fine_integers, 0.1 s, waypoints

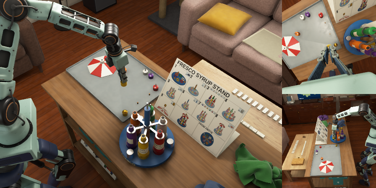R 523 191 234, 14 6 -99, 33 -94 -1, 7. Base. Camera 376 -715 1184, 16 63 -76, 97 -26 -1
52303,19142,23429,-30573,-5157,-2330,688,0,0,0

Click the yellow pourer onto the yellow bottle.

48891,9826,24529,-31043,-2991,-2246,15,44,18,0
